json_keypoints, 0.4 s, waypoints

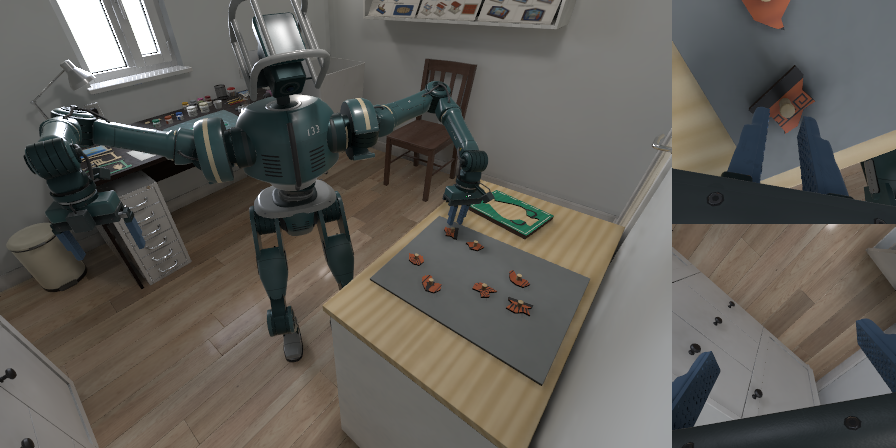R 347 -433 287, 0 0 -100, 0 100 0, 110. L 231 484 58, 3 -12 -99, -2 -99 12, 24. Base. Camera 978 -73 732, -77 16 -61, 25 97 -5
{"right": {"points": [346.9, -433.3, 406.5, 346.9, -498.4, 286.6, 346.9, -368.4, 286.5]}, "left": {"points": [227.2, 498.7, 176.7, 230.8, 461.7, 60.4, 231.5, 505.9, 55.0]}, "base": [0.0, 0.0, 0.000]}

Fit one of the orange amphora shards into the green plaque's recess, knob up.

{"right": {"points": [346.9, -433.4, 406.6, 346.9, -498.3, 286.6, 346.9, -368.3, 286.6]}, "left": {"points": [233.2, 478.4, 172.5, 232.3, 456.4, 52.5, 236.4, 500.6, 52.6]}, "base": [0.1, 0.0, 0.000]}
